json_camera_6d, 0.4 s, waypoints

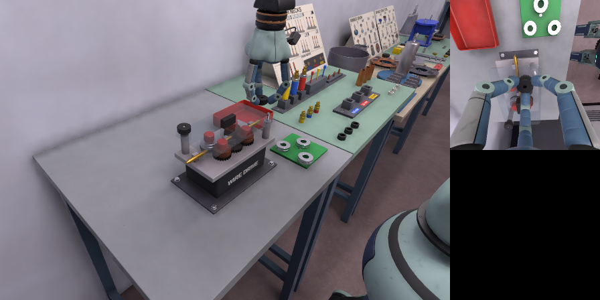R 85 -123 638, -3 80 59, 21 59 -78, 24, tips 0 -20 147, 18 10 146, -17 10 146. Base. Camera 467, 3 -81 -59
{"arm": {"position": [0.085, -0.123, 0.638], "rotation": [0.977, -0.102, 0.186, 0.210, 0.586, -0.782], "gripper": 0.024, "thumb": [0.000, -0.020, 0.147], "index": [0.018, 0.010, 0.146], "middle": [-0.017, 0.010, 0.146]}, "base": [0.000, 0.000, 0.000]}

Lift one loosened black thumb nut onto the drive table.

{"arm": {"position": [0.004, -0.147, 0.692], "rotation": [0.755, 0.404, -0.517, -0.655, 0.426, -0.624], "gripper": 0.008, "thumb": [0.000, -0.008, 0.142], "index": [0.006, 0.001, 0.139], "middle": [-0.005, 0.001, 0.139]}, "base": [0.000, 0.000, 0.000]}
